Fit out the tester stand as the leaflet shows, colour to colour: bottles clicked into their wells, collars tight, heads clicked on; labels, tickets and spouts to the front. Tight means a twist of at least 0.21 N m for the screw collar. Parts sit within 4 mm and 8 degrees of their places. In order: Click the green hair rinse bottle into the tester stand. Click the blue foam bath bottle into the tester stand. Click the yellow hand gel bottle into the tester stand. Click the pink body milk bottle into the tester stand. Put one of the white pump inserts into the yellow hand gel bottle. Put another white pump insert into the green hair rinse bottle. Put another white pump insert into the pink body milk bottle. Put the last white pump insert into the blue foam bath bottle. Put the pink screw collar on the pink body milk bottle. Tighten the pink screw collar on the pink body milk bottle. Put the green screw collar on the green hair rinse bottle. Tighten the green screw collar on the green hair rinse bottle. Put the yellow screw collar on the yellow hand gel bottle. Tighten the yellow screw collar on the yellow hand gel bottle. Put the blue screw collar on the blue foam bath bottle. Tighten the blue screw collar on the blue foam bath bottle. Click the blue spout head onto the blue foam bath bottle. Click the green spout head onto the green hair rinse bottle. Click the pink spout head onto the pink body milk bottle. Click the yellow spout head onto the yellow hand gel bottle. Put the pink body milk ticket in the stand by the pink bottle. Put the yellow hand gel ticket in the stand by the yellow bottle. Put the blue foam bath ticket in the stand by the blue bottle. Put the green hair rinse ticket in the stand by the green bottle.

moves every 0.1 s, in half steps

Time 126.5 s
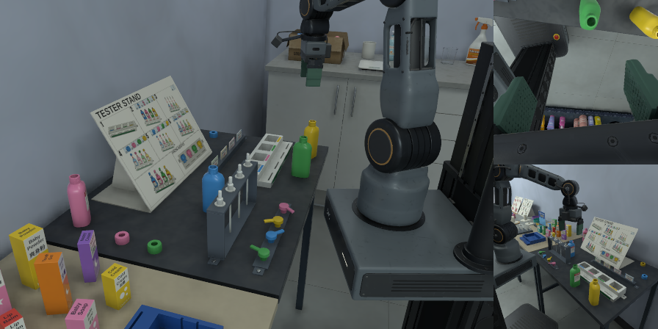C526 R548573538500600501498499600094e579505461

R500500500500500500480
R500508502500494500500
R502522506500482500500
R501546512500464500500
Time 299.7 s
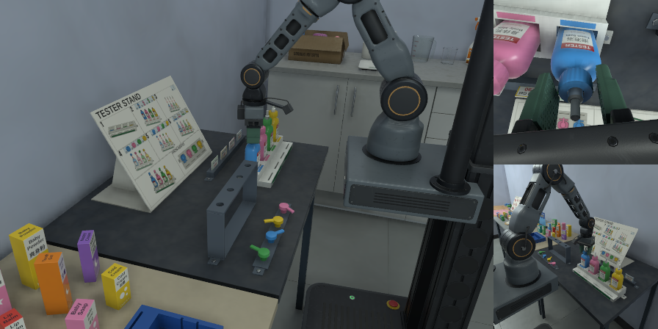C526 R509619538500600500500500400042e566508523

R500502500500486500500
R498502500500466500500
R498502500500440500500
R500502500500414500500
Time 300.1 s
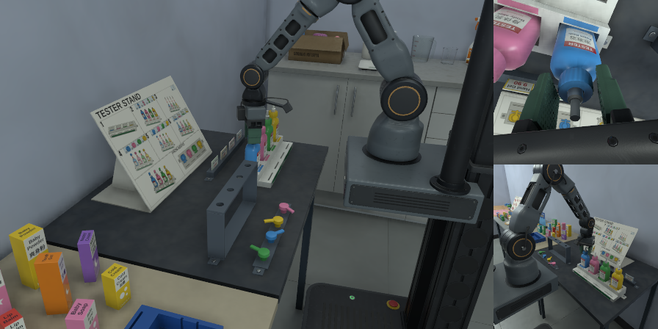C526 R509619538500600500523500403042e566508523

R500500500500400500500
R500500502500396500500
R500500502500394500500
R500500500500394500500
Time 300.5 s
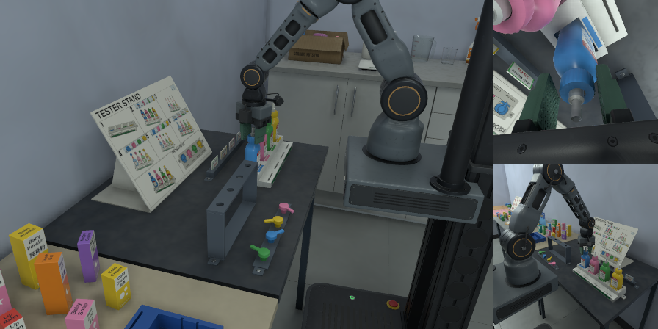C526 R509620538499600500583501444042e566508523

R500500500500394498500
R500500500500394498500
R500500500498394500500
R500500500498394500500
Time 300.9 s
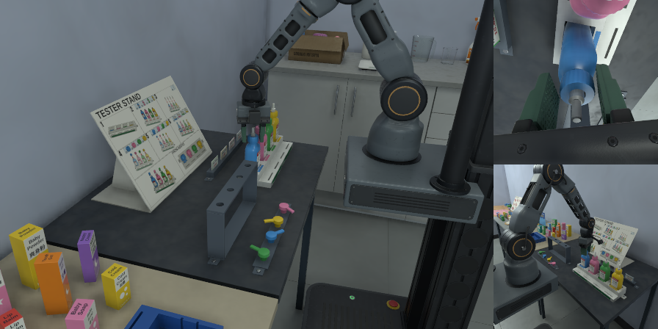C526 R509620538500600500599500517042e566508523

R500500500500396500500
R500500500500396500500
R500500500500394500500
R500498500500394500500
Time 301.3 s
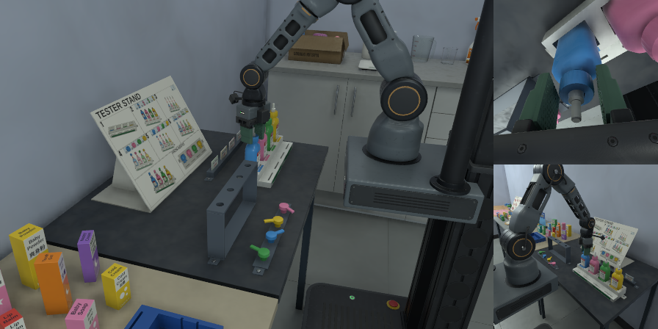C526 R509620538500600500568500574042e566508523

R500498500500394500500
R500500500500394500500
R500500500500394500500
R500500500500396500500
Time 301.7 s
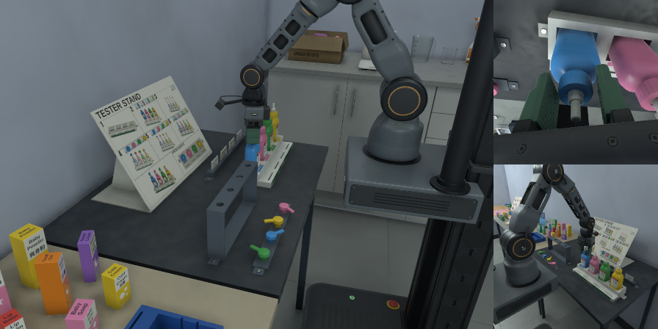C526 R509619538500600500488500599042e566508523

R500500500500396500500
R500500500500394500500
R500500500500394500500
R500500500500394500500
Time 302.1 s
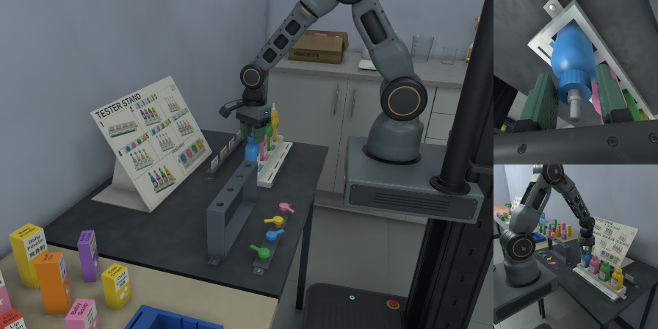C526 R509619538500600500423499564042e566508523

R500500500500394500500
R500500500500396500481
R500500500500422500500
R500500500500462500500
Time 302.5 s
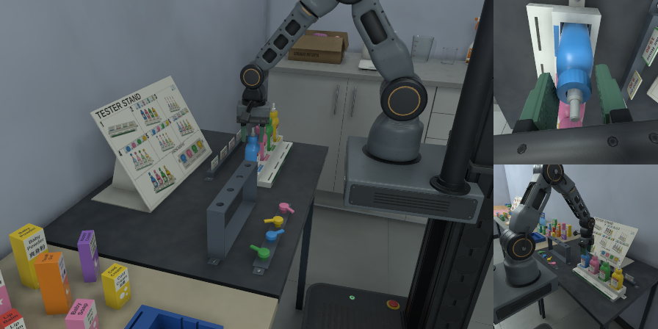C526 R509619538500600500400500505041e566508523

R500500500500490500500
hold
hold
R498500500500522500500
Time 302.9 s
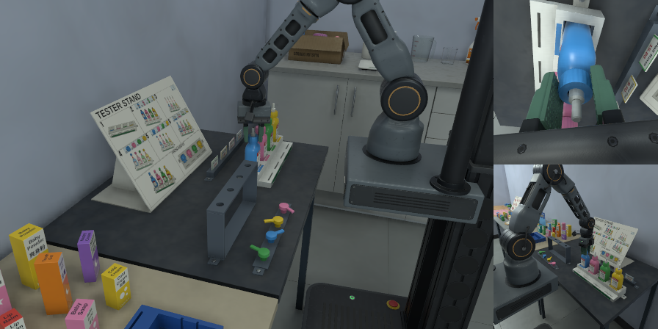C526 R509619538500600500400500495032e566508523

R498500500500546500500
R498500500500576500500
R498500500500596500500
R498500500500606500500
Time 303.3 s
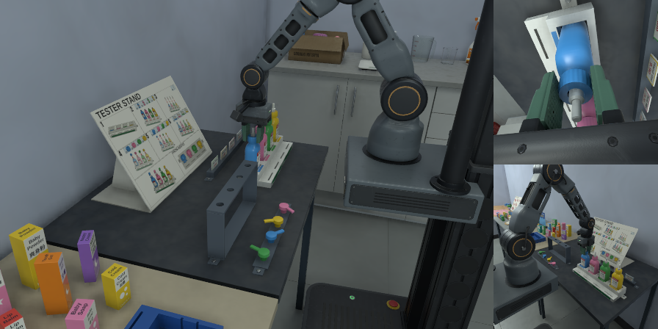C526 R509619538500600500409500542032e566508523

R498500500500608500500
R498500500500610500500
R498500500500610500500
R498500502500610500500
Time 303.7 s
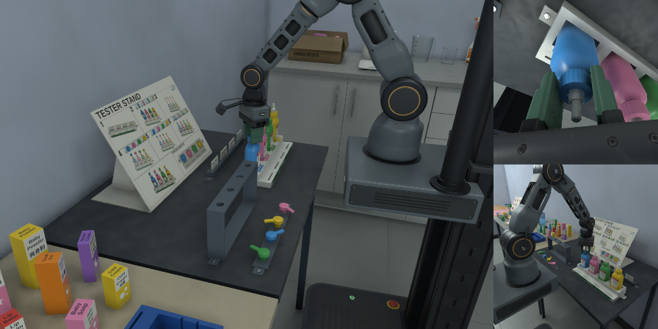C526 R509620538500600500464500593032e566508523

R498500500500610500500
R498500500500610500500
R498500500500608500500
R498500500500608500500
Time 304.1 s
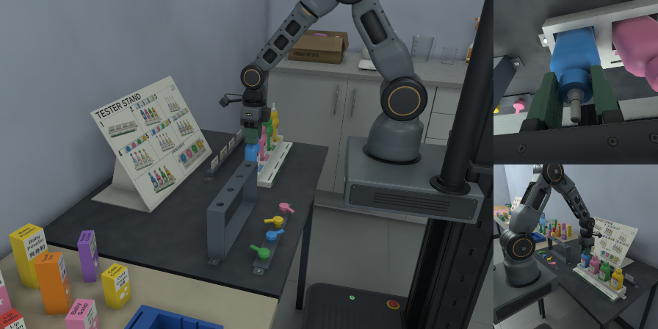C526 R509620538500600500539500592032e566508523

R498500500500608500500
R498500500500610500500
R498500500500610500500
R498500500500608500500
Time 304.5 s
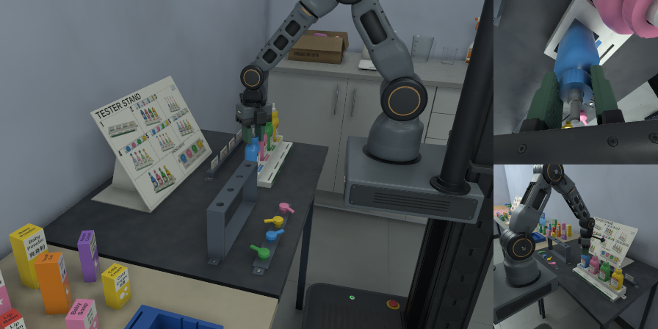C526 R509620538500600500592500539032e566508523

R498500500500608500500
R498500500500608500500
R498500500500604500500
R498500500500582500500
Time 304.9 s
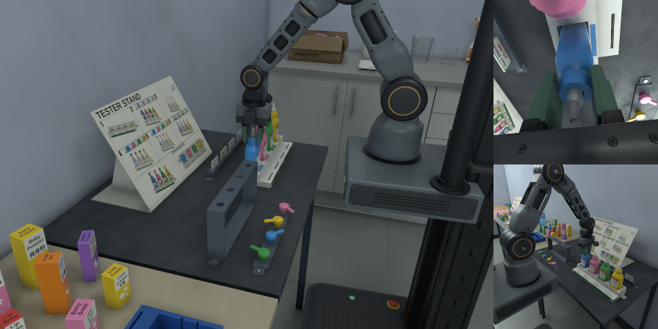C526 R509620538500600500594500465032e566508523

R498500500500560500500
R498500500502546500500
R498500500502540500500
R498500500500528500500
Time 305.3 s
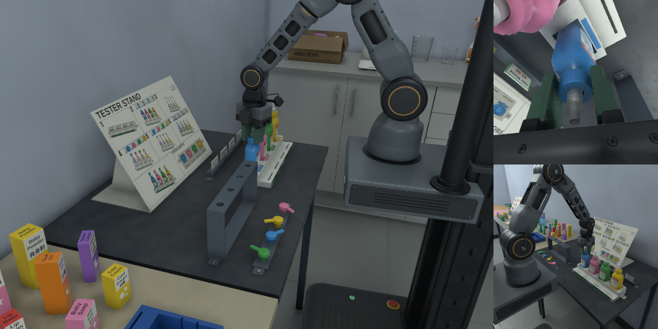C526 R509620538500600500576500435032e566508523

hold
hold
R498500502500504500517
hold
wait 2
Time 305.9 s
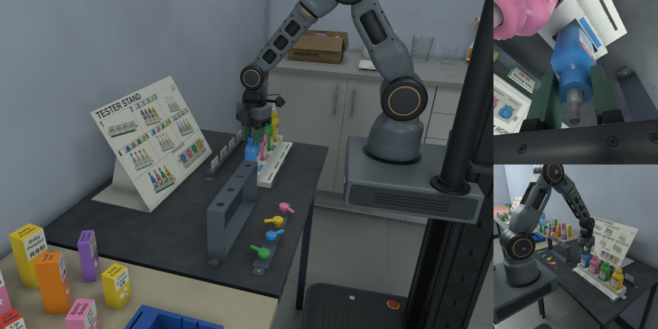C526 R509620538500600500573500432032e566508523

hold
R500500500
hold
hold
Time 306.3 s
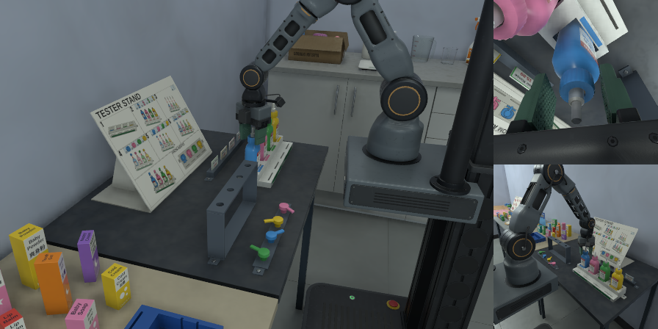C526 R509620538500600500572500431049e566508523

R500496500
R500482500
R500464500
R500442500
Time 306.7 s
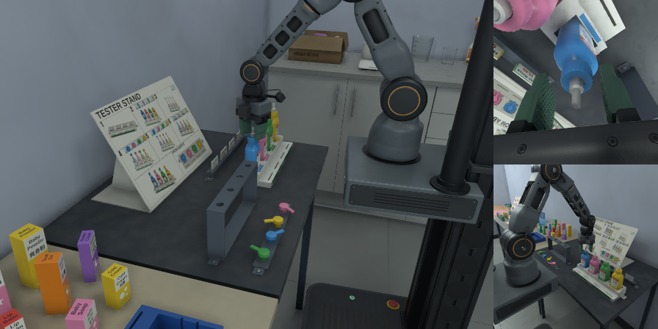C526 R509615538500600500572500430049e568507523

R500432498
R500444492500492500500
R503468482500482500489
R504492464500466500500
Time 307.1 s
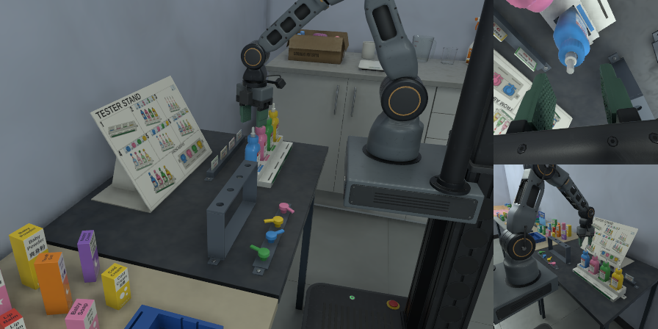C526 R510605535500600500578500437049e575503520

R507504446500450500500
R509512432500436500500
R512514426500430500500
R510516422498426500500
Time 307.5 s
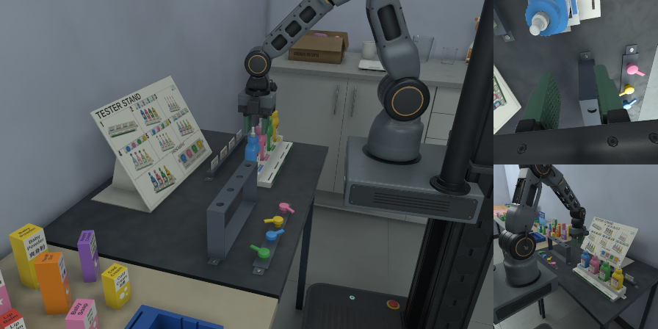C526 R511607521500600501598501479038e576502516

R510514422498426500500
R510516422500426498500
R510516422500426500500
R510518422498428500500
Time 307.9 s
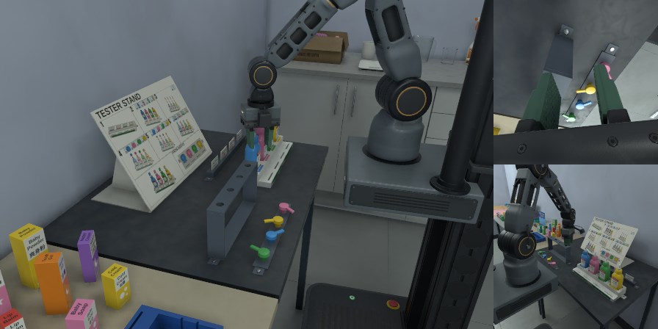C526 R513611505499600501595500532038e575503511

R512522424498428500500
R512526424500426500500
R510530422500426500500
R510534422498426500500
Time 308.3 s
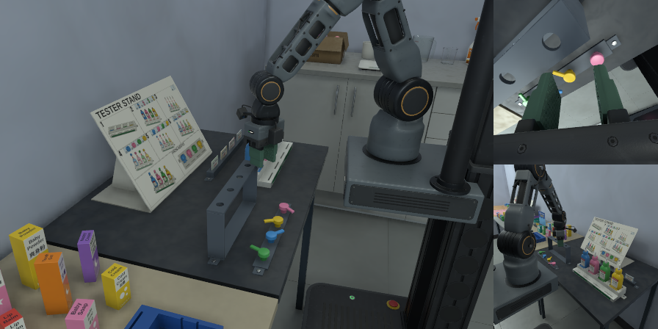C526 R515617488499600501565500576038e572504504

R510538424498428498500
R510544424500428500500
R510550422500426500500
R510558422498426500500
